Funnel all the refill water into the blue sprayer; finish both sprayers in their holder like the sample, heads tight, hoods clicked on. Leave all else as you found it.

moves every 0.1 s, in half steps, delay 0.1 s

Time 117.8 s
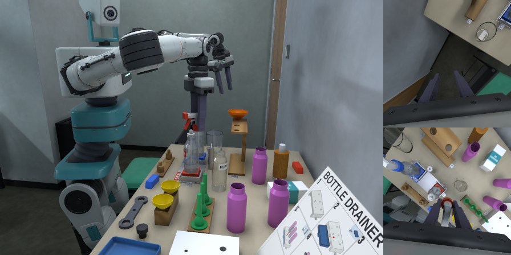C516 R503566470500600500542500409036e469502403 L544555603523597512415526453046e460490624

hold
R493502514
R487502530
R478504545
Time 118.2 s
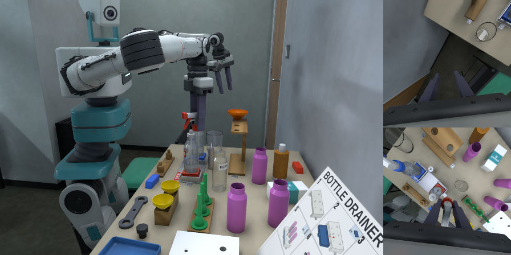C516 R502566473500600500542500409036e471501404 L544555602523597512415526453046e460490624

R474508552502498500500
R478518545
R486524533501498498500e514498521
R490526519
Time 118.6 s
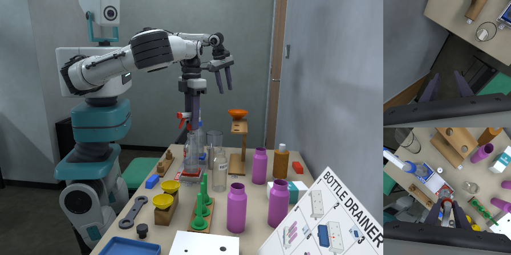C516 R497570482501600500543500410036e475501410 L544555603523597512415526453046e460490624

R496524507
R499524502
R500522500
R500518500
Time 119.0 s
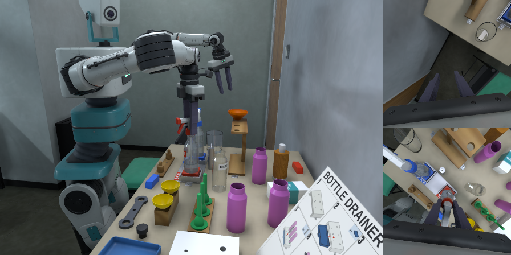C516 R497575483501600501543500410036e476503411 L544555602523597512415526453046e460490624

R500514500
hold
hold
hold
